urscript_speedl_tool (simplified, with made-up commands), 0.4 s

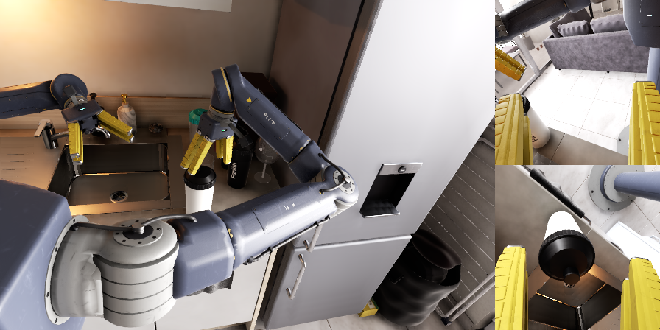R -48 523 689, -17 98 -8, -66 -18 -73, 105. L -303 479 659, 67 26 -70, -74 17 -65, 110. Camera 754, 8 59 80, 99 -13 0

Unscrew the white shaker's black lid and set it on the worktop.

right: speedl(in_tool([-0.054, -0.013, 0.022, 0.38, 0.15, 0.13]), a=5)
right: rq_move(12)
left: speedl(in_tool([-0.123, -0.106, 0.085, 0.64, 0.07, -0.30]), a=5)
left: rq_move(0)
